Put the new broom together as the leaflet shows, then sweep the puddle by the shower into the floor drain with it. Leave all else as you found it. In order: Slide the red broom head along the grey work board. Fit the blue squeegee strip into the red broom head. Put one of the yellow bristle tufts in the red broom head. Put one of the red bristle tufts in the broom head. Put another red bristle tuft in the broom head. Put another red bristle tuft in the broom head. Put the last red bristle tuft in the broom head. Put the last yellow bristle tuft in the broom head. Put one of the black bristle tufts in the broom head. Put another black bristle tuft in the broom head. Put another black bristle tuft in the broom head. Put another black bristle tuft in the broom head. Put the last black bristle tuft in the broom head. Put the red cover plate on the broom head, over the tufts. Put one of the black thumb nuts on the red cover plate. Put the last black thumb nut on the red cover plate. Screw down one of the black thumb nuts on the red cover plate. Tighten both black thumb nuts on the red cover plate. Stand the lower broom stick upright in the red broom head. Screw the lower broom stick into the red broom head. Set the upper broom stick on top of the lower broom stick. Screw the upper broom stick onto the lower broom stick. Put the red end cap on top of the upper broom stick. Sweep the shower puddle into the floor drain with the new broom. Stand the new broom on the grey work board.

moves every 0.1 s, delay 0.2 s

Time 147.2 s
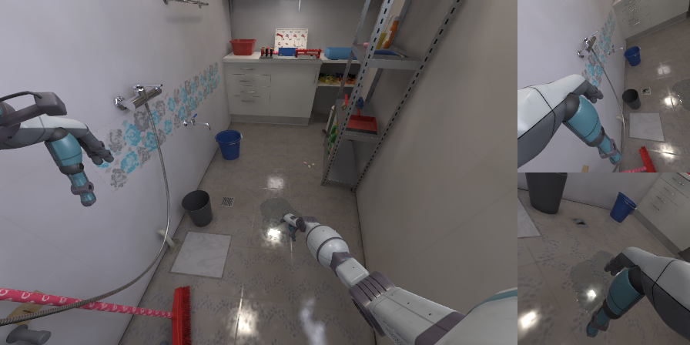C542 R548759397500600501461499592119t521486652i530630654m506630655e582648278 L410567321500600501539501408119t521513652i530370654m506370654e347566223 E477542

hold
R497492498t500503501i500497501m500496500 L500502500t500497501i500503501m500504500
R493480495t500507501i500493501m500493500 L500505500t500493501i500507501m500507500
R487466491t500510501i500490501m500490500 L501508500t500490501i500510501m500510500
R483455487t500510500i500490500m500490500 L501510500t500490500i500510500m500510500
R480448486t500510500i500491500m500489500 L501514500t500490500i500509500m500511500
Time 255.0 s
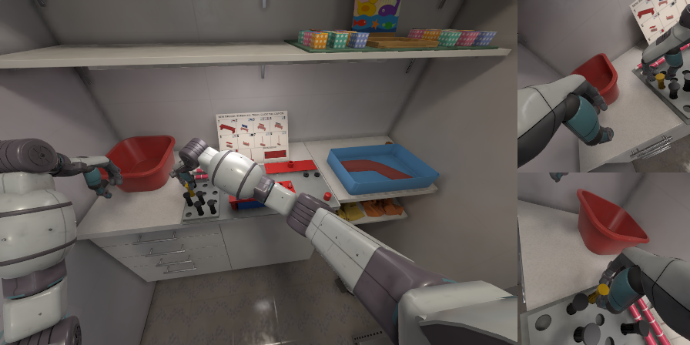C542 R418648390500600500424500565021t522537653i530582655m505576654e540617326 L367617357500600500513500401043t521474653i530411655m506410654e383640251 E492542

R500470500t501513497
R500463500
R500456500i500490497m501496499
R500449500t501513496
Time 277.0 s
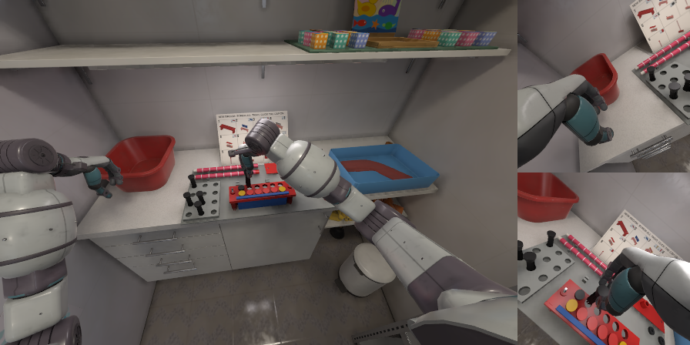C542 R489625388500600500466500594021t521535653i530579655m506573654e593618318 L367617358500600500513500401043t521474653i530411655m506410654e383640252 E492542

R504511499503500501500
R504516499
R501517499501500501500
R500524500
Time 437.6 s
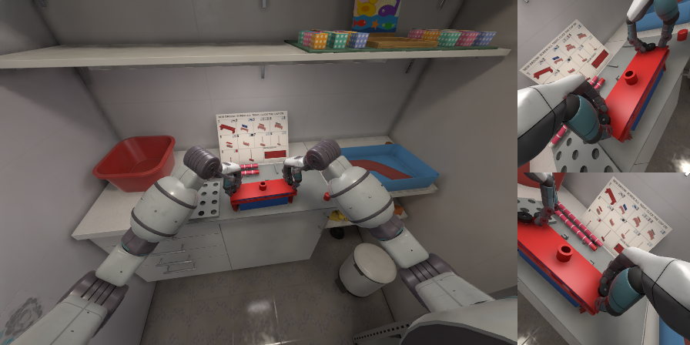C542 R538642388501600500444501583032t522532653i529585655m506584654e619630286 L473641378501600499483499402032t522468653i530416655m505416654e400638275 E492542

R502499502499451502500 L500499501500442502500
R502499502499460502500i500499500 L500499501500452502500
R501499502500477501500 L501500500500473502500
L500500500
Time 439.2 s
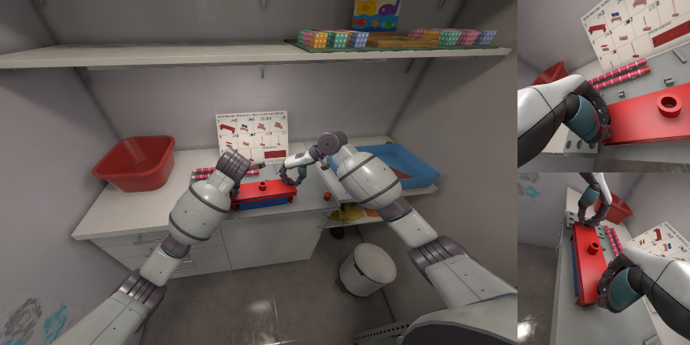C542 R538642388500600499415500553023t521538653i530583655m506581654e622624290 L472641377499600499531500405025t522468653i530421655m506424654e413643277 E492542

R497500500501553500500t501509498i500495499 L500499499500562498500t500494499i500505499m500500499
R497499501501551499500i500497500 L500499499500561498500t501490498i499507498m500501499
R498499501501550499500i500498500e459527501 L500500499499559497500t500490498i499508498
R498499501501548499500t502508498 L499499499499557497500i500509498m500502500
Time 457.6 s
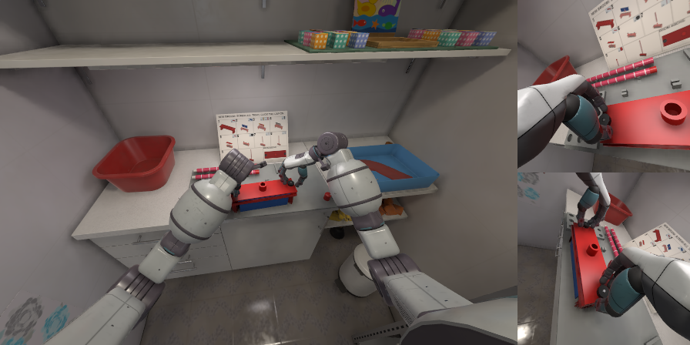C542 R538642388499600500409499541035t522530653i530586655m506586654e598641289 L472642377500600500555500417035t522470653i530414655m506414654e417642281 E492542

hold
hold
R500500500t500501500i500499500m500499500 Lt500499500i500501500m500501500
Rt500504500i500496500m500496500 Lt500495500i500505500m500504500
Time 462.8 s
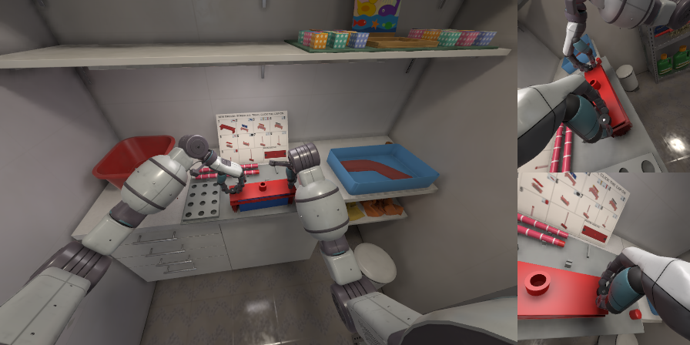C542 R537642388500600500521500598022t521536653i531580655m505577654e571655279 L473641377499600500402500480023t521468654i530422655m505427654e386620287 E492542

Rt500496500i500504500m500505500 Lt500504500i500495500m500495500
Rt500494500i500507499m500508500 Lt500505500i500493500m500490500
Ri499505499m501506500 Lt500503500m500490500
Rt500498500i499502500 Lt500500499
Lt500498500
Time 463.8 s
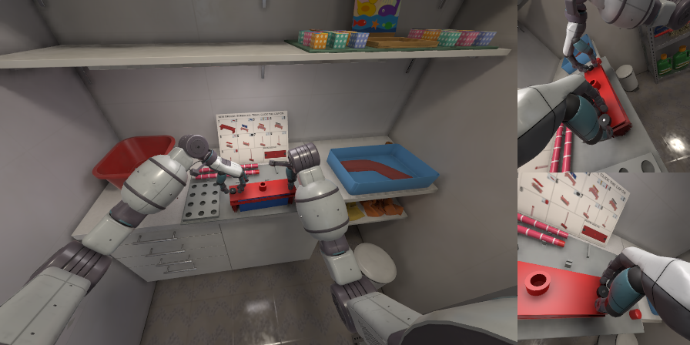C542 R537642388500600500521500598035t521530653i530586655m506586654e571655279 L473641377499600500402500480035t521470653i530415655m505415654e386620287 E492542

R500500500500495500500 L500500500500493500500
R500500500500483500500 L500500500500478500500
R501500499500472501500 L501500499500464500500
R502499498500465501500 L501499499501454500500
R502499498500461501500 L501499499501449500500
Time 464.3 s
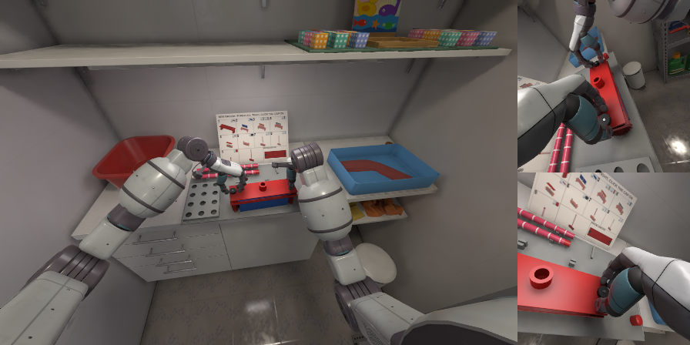C542 R537642388501600500506500600035t521530653i530586655m506586654e573654278 L473641377499600499408499461035t521470653i530415655m505415654e386621285 E492542

R502499500500459501500 L500499500501447500500e515525484
R501500501499458502500 L500499501501446500500
R501500501499458502500 L500500501501445501500
R501500501499458502500e521481519 L500499501501444502500
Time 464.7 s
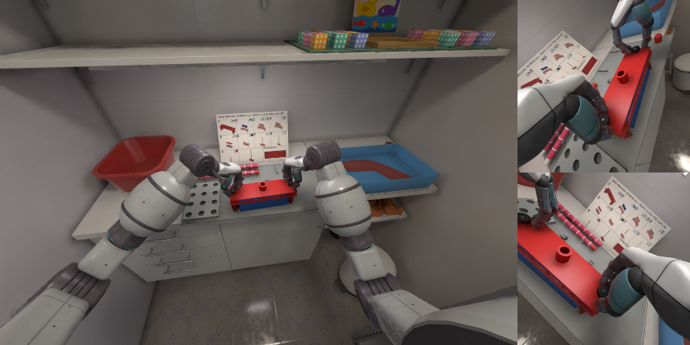C542 R538642388501600500448501585035t521530653i530586655m506586654e591649281 L473641377501600499463499407035t521470653i530415655m505415654e390631277 E492542

R501499501500459502500 L500499500501446502500
R501499501499464502500 L500498499501453502500
R501499501499478501500 L500500499501472502500
L501500499500489502500
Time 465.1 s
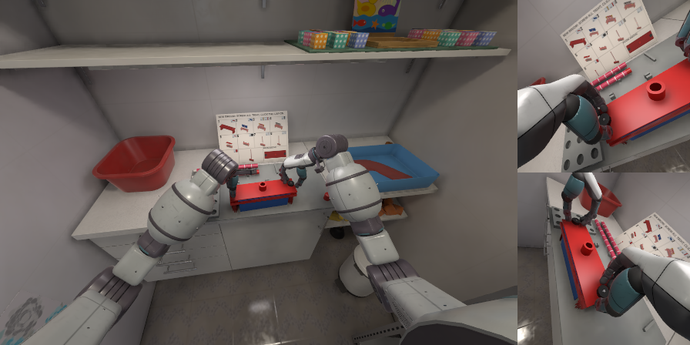C542 R538642388500600501413500550035t521530653i530586655m506586654e597643286 L472641377502600500527499404035t521470653i530415655m505415654e403638278 E492542

L499500500
hold
Rt500501500i500499500 Li500502500
R500501500t500505500i500496500m500497500 L500501500t500496500i500505500m500504500
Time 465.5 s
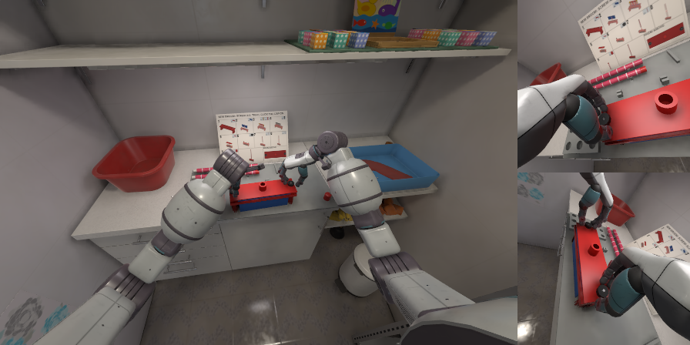C542 R538641388500600500408500538035t521530653i530586655m506586654e599640290 L472641377500600500543500410035t521470653i530415655m505415654e411640281 E492542

R500502499t500506500i500495500m500496500 L498502502t500495500i500506500m500505500
Rt500505500i500495500m500496500 Li500506500m500505500
Rt500504500i500494500m500495500 Lt500496500i500506500m500505500
R500500500500505500500t500504500i500499500m500495500 L499500500500505500500t500501500i500507500m500505500
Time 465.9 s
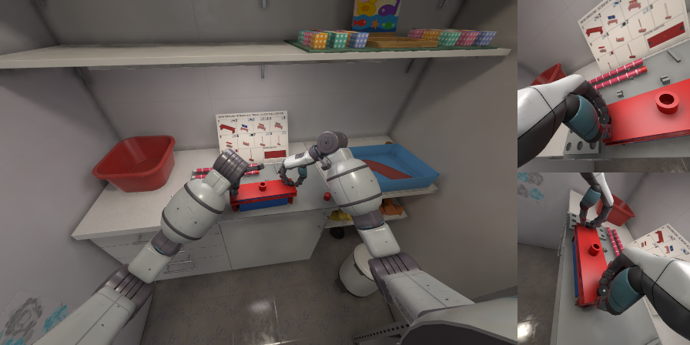C542 R538642388500600500408500539027t521535653i530582655m506582654e598640290 L472641377500600500543500410027t522467653i530420655m505419655e411640281 E492542

R500501500500513500500t500499500i500500499m500495500 L500500500500513500500i500501499m500505500
R500501499500518500500m500499500e494512487 L500501500500519500500i500501499m500505500
R499500499501520500500t502514496i500488497m500497498 L500501500500521499500m500505500
R499500499501521499500t503528491i499480494m500492496 L500500500500521499500m500505500
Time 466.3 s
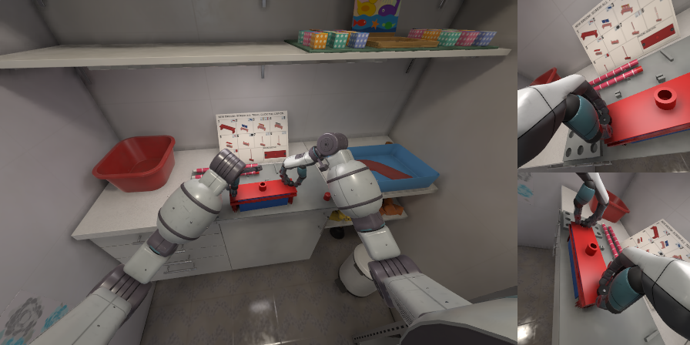C542 R538642387500600499414500552024t521535653i530581654m506578655e597642287 L472641377499600500529500404024t522468653i530422655m505426655e406639279 E492542

R500499499500521499500t504535487i499476492m500488495 L501499500501521499500m500506500e477491494
R500499499500521500500t504531489i499480493m501490496 L501499499500521499500t500498500m500501500
R500499500501521500500t504524492i500485495m501492497 L501499499500521499500t501484497i500510497m501503498
R499500500501521499500i500486496 L500500500500521499500t502471492i499518494m501507496
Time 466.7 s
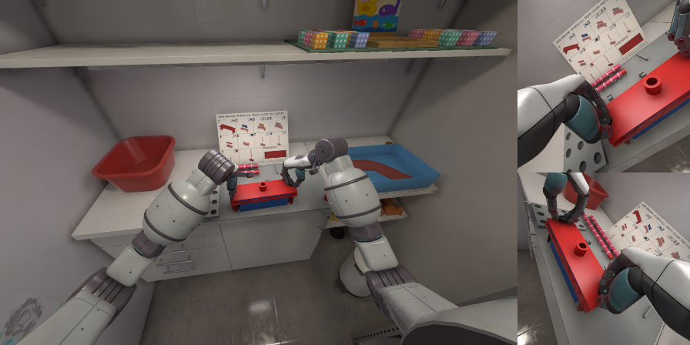C542 R538642387500600499430500572019t520538653i530577654m505578654e595646283 L472641377499600500504500400022t522468653i530422655m505431655e400637278 E492542

R499499500500521499500t506526491i500485495 L500500500500521499500t503464487i499524490m501510494
R499500499500521499500t506529490i499482494m500490496e482509494 L500500500500521499500t503469489i499522491m500509495
R499500500500521500500t506532488i499480493m500488495 L500500500500521499500t504467488i500524491m500510495
R498500500500520499500t506534487i499479492 L500499500500521499500i500524491
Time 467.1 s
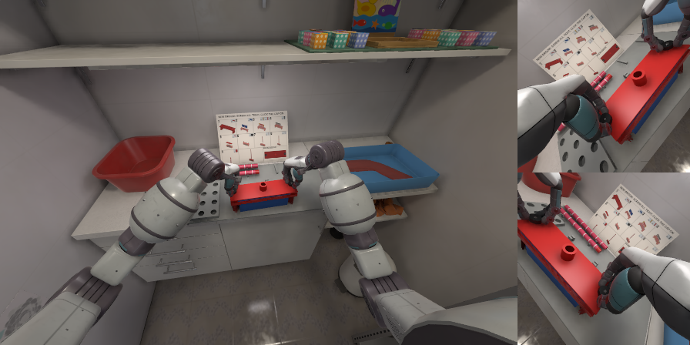C542 R538642387500600500454500589019t520538653i531577654m506578654e591649280 L472641377499600500475500403017t521464653i529423655m506431654e393633277 E492542

R499500500500520499500t507534487 L500499500500521499500
R499499500500521499500 L500500500500521499500
R499499500500521499500 L500500500499521500500
R499499500500521499500t506530489i498483494m501489496 L500500500499521500500
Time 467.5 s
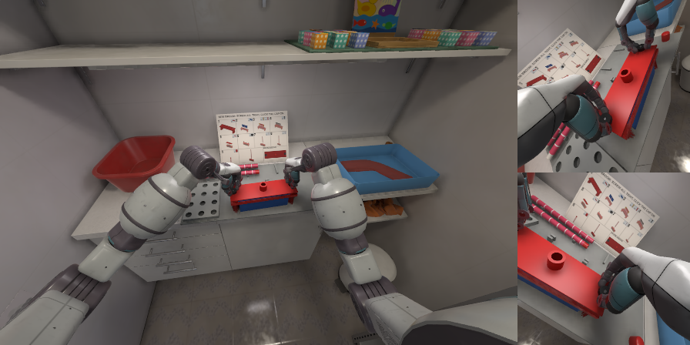C542 R537642387499600500482500598018t520539653i531576654m505578654e583652278 L472641377500600501448501415016t521464653i530423655m505432653e387629277 E492542

R499500501500520499500t506533487i498481492m501488495 L500500501500521499500
R499499501500520499500 L500499500500520499500
R499499501500521499500t505530489i499482494m501489496e484501505 L500500500499520500500
R500499501500516499500t506532488i499482493m501488495e494499505 L500500500499516500500
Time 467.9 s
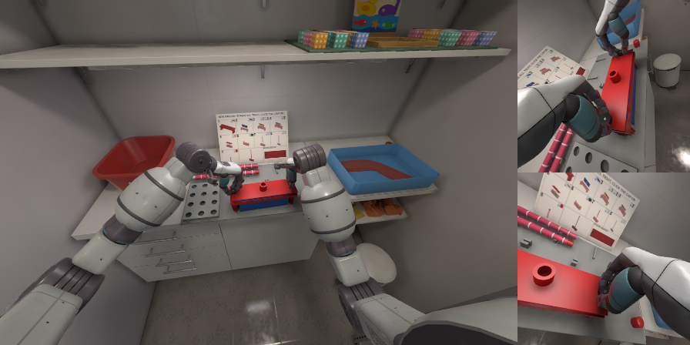C542 R537642387500600500514500599018t521539653i530576654m506578654e573655278 L473641377500600501423501436016t521464653i530423655m505432653e383624280 E492542

R500500500500508499500t506533487i499480493
Rt505530489i499482493m500489495
Rt504523492i499486495m500491496 L500500499500500500500
R500499500 L500499500
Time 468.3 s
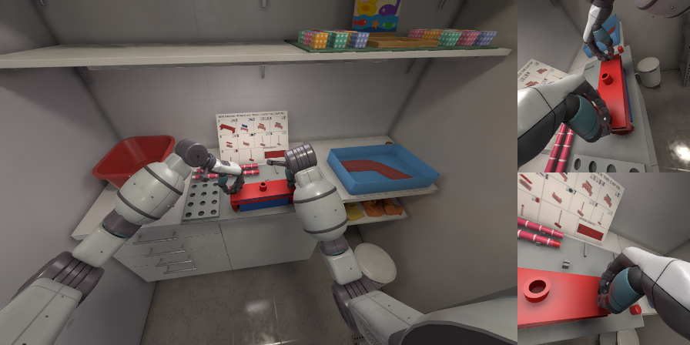C542 R537642388500600500529500596018t521539653i530576654m506578654e571654279 L473641377500600500415500448016t521464653i530423655m505432653e383622281 E492542

Rm501492497
Lm501508496
hold
hold
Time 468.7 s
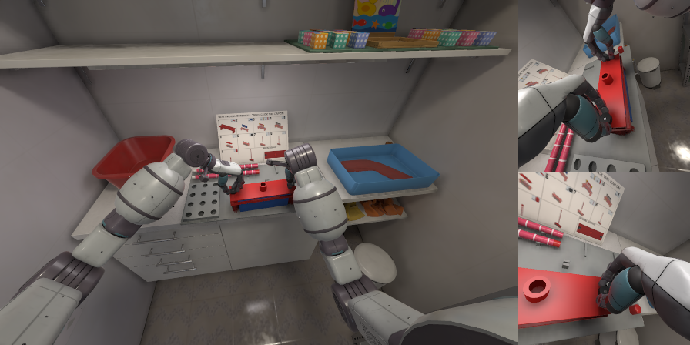C542 R537642388500600500528500596018t522539653i530576654m506578654e572654279 L473641377500600500415500448016t521464653i530423655m505432653e383622282 E492542

R500499500t502517495i499490497m500494498 Lt503477493i500518494m501506498
Rt501505499i500497499m500498499 Lt501493498i500505498m500502499
Rt500499500i500501500m500501500 Lt500501500i499500500m500500499
Li499499500m500499500
R500499500i500501500m500501500 Lm500499500
Rt500500499m500501500 L500500500t500500499i500499500m500499500
Rt500498500i500503500m500503500 Lt500502500i500497500m500497500
Rt500494500i500506500m500506500 Lt500506500i500493500m500490500
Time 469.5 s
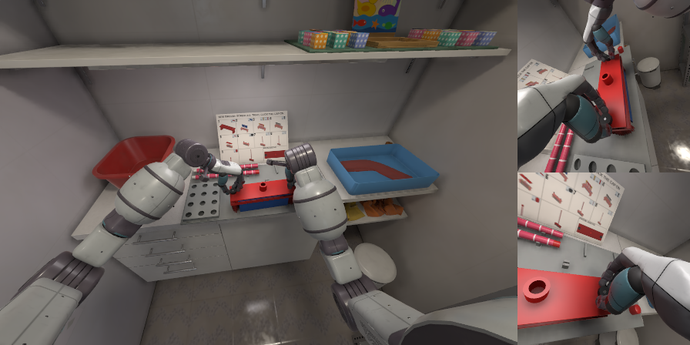C542 R537642388500600500528500596023t521536653i530579655m506580655e572654279 L473641377500600500415500448021t521467653i529420655m505429654e383622282 E492542

Rt500494500i500506500m500504500 Lt501507500i501493499m500486500
Rt500496500 Lt501503500i501497499m501489500
Rt500499500m500501500 Lt500499500
Lt500497500i500501500
hold
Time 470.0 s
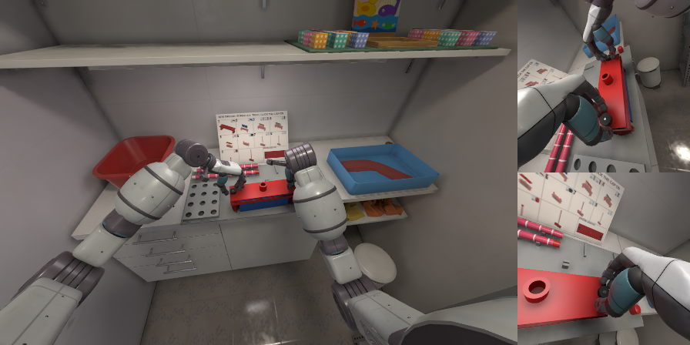C542 R537642388500600500529500596035t521530653i530585654m506585655e571654280 L473641377500600500415500448037t521473653i530414654m505416654e383622282 E492542

hold
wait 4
R500500500500496500500 L500500500500497500500
R500500499500482501500 L500500500500483500500
R502500499500466501500 L500500499500467500500
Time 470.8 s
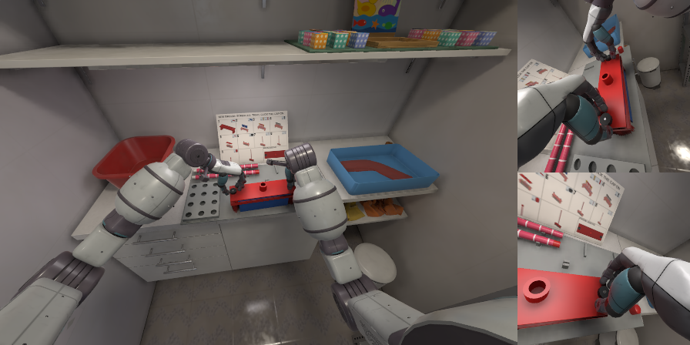C542 R537642388500600500527500596035t521530653i530585654m505586655e572654279 L473641377500600500415500447035t521470653i530414654m506415654e383622282 E492542

R503500498500453501500 L501500499500455501500
R504499498500446501500 L501499499501449501500
R504499499499443501500 L501499500501446501500
R503499501499442502500 L500500501501445501500
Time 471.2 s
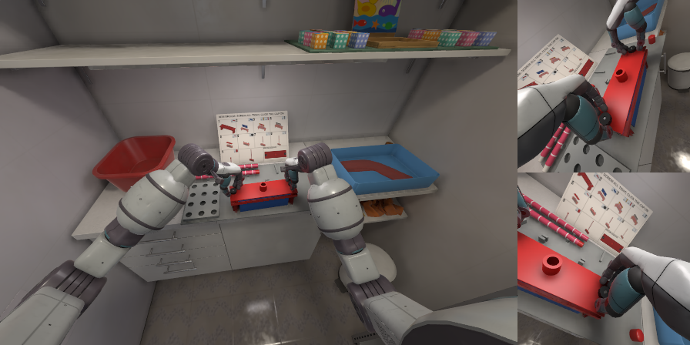C542 R537642387501600500469501595035t521530653i530585654m506586655e588651279 L472641377500600499456499410035t521470653i530414654m506415654e387629278 E492542

R502499502499444503500e529474525 L499499501501447501500
R502499502499450503500 L499499500501452502500
R501499501499469502500 L500499500500470502500
R501498501500487501500 L500499500500487502500
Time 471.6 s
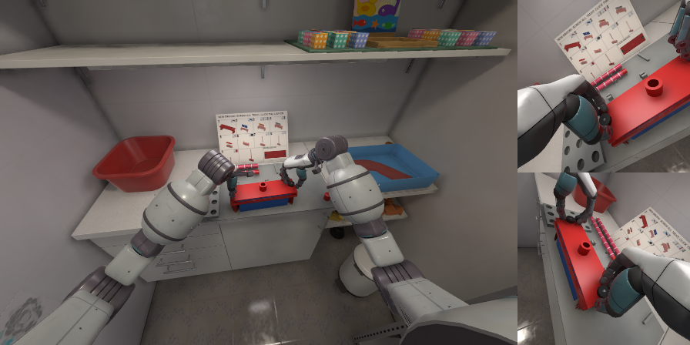C542 R538642387501600500412501548035t521530653i530585654m506586655e601640288 L472641377502600500526499404035t521470653i530414654m506415654e403638279 E492542

hold
hold
R499500500
hold
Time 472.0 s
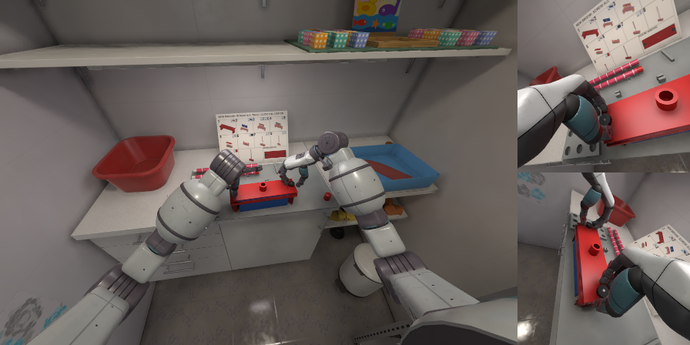C542 R538641387500600500407500538035t521530653i530585654m506586655e602638290 L472641377500600500537500407035t521470653i530414654m506415654e407638280 E492542

hold
R500501500 L501501501
R500501500
hold
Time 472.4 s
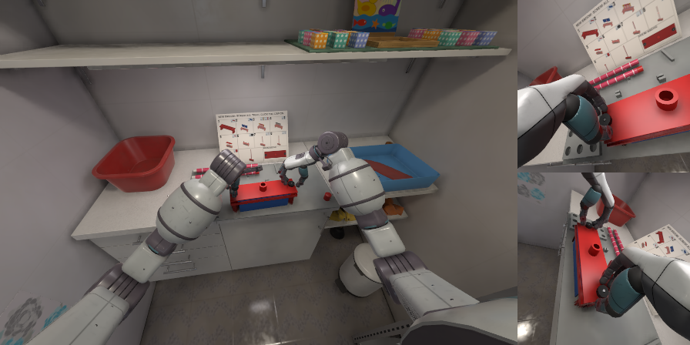C542 R538642387500600500407500538035t521530653i530585654m506586655e602638290 L472641377500600500537500407035t521470653i530414654m506415654e407638280 E492542

hold
R501500499t500501500i500499500m500499500 L501499500
R502500498t500504500i500496500m500495500 L502499500t500496500i500503500m500503500
Rt500505500i500495500 Li500504500m500504500
R501500499500501500500i500495500m500495500 L501500500500502500500t500496500i500504500
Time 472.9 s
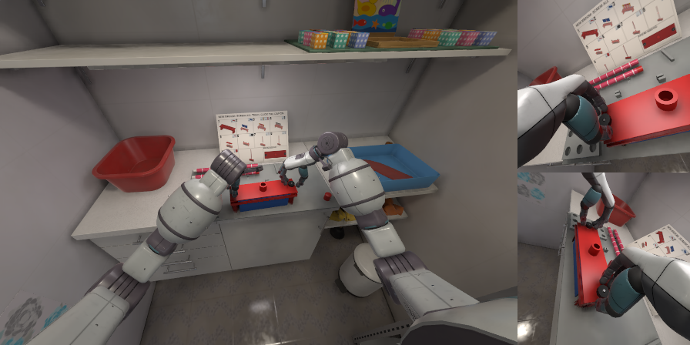C542 R538642387500600500407500538034t521531653i530585654m506585655e602639289 L472641377500600500537500407035t521470653i530415654m506415654e408638281 E492542

R500500500500508500500t500503500i499500500m500495500 L500500500500508500500t500501500i500504500m500504500
R500500500500516500500t500503501i500501500m500499500 L500500500500516500500i500504500m500504500
R500500499500520500500t500503500 L500500500500520500500i500504500m500504500
R500500499500521500500t500504500 L500499500500521499500i500504500m500504500
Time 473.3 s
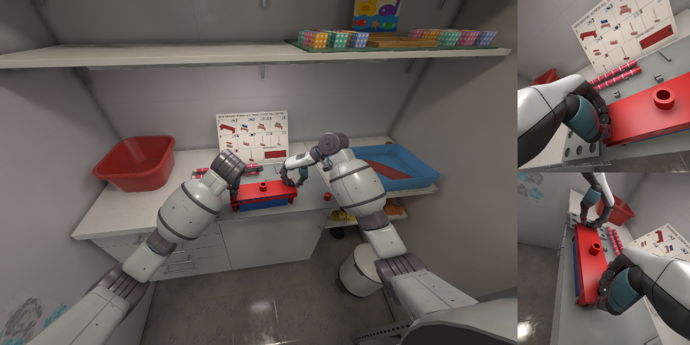C542 R539642387500600500409500541026t521535653i530582655m505580655e602639289 L473641377500600500533500406027t521467653i530419654m506419654e407638280 E492542

R500501499500521500500t500505500e491512487 L500499500500521499500i500504500m500504500
R499501500500521500500 L500500500500521499500i500502500m500504500
R499500500500521499500t501505499i499495499m500497499 L500500500500521499500i500499500m500504500
R499501500500521499500t503518494i499486496m501492497 L501500500500521499500t500499500i500501500m500499500
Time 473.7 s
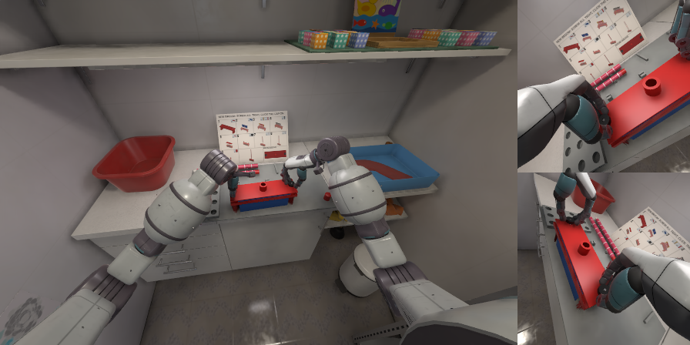C542 R538642387499600500427500568023t521539654i530584655m505581655e599644283 L473641377499600500502500400024t522469653i530424655m506425654e397635278 E492542

R499501500501521499500t504530488i499479493m501489496 L501500500500521499500t501486497i500509497m500502499
R499500500501521500500t505533486i500477492m501489495 L501500500500521499500t502475493i499517494m500506497
R499500500501521500500t505533486i500477492m500488495 L500500500500521499500t503465488i499522491m501511495
R499500500500521499500 L500499501500521499500
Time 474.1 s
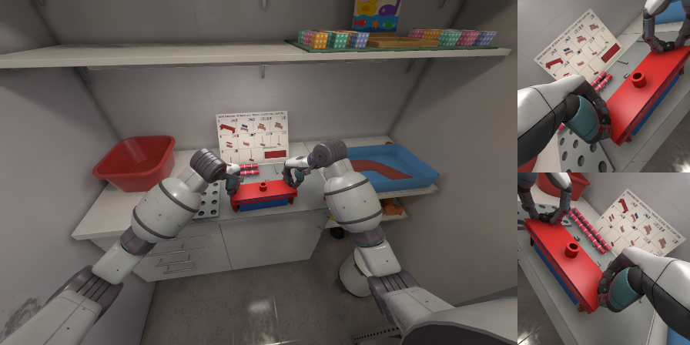C542 R538642387499600499447500585019t520541653i530582654m506579654e596647280 L473641377499600500476500403021t522467653i530425654m506426654e392632277 E492542

R499500500500520499500t506532487e480508497 L500499501499521499500m501511495
R499500501500520499500 L500499501499521499500i499521492
R499500500500521499500t506527490i498481494m501491497 L500500500500521499500
R499500500500521499500t506526490 L500500500500521499500
